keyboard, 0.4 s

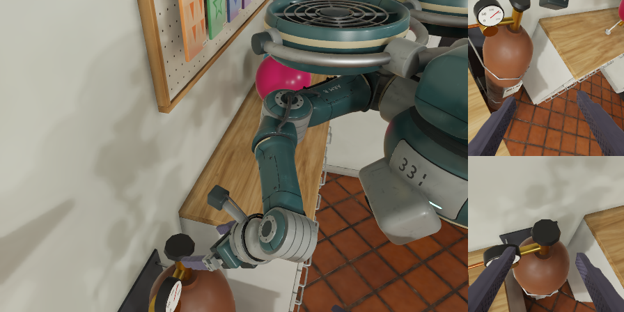R -60 496 349, -53 72 45, 65 0 76, 80. L 111 475 177, -19 71 68, 65 -43 62, 80. Camera 1851, -1 63 77, 100 2 0

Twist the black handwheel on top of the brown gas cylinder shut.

esc
